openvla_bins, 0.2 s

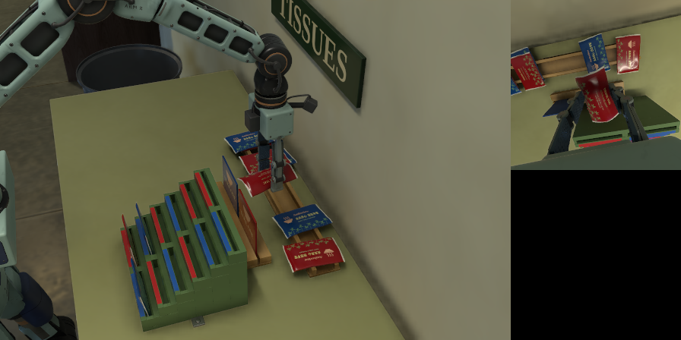R 32 8 1298, 1 79 61, 39 56 -73, 57. Base. Camera 971, -1 -79 -61

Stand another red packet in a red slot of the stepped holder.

118 142 93 128 130 130 105 128 128 128
